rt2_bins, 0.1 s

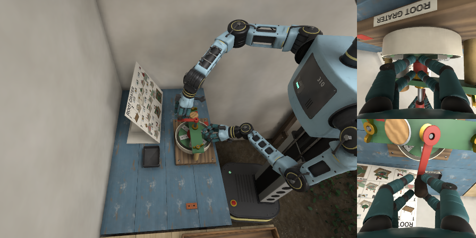R 575 -77 218, 25 5 -97, -20 98 0, 14, tips 19 -13 131, 19 17 132, -19 14 131, -19 -13 131. L 427 -66 67, 86 -20 -47, 23 97 0, 4, tips 19 11 131, 19 -9 131, -19 -9 131, -19 10 131. Base. Camera 568 529 959, 1 -61 -79, -100 -5 2

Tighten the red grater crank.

0 116 110 128 128 128 128 231 128 128 128 128 128 127 128 128 128 128 128 128 128 128 128 128 128 128 248 128 128 128 128 130 127 128 130 127 128 126 127 128 128 128
